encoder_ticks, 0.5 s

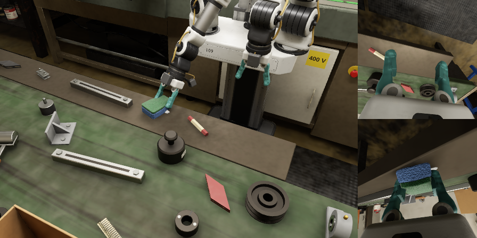R joints -60 41 -50 132 -32 -12 77, 458 -157 24, 56 -18 -81, 31 95 0, 42. L joints -11 4 -1 121 0 55 10, 384 121 159, 0 0 -100, 0 100 0, 72. Torso joints 506. Camera 1138 263 630, -67 -35 -65, -46 89 0
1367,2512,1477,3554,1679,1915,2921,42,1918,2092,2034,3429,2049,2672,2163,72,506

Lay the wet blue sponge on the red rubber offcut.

1344,2512,1530,3483,1710,2008,2943,41,1918,2092,2034,3428,2049,2672,2163,72,506
